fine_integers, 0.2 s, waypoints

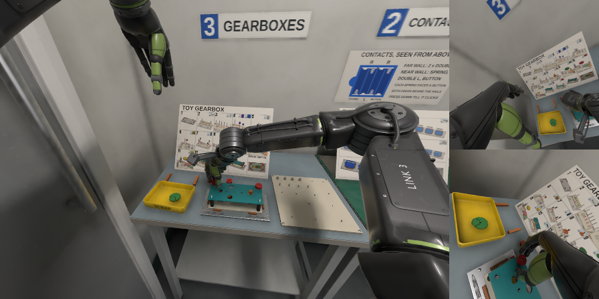R 522 -197 60, -2 -3 -100, 100 4 -2, 30, tips 15 24 125, 24 69 126, 7 70 125, -10 41 65, -22 39 58. L 523 -83 390, -1 0 -100, -94 34 1, 96, tips 15 12 123, 21 -106 124, 4 -106 125, -13 -107 121, -28 -104 102. Base. Camera 104 -41 445, 79 -37 -50, -42 -91 0
52199,-19742,6027,21773,22599,-529,3038,1513,2386,12452,2411,6896,12583,663,6953,12536,-1010,4124,6468,-2162,3856,5838,52261,-8279,39046,18052,-25591,-58,9600,1469,1220,12299,2140,-10620,12405,406,-10588,12549,-1276,-10727,12137,-2836,-10415,10238,0,0,0

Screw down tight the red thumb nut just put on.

52262,-19727,5955,17460,26196,-432,3032,1534,2351,12452,2412,6945,12583,662,7000,12537,-1010,4021,6557,-2150,3877,5972,52289,-8257,39028,18049,-25587,-63,9600,1481,1155,12337,2134,-10586,12423,411,-10606,12546,-1268,-10648,12141,-2793,-10340,10271,-2,-2,-3
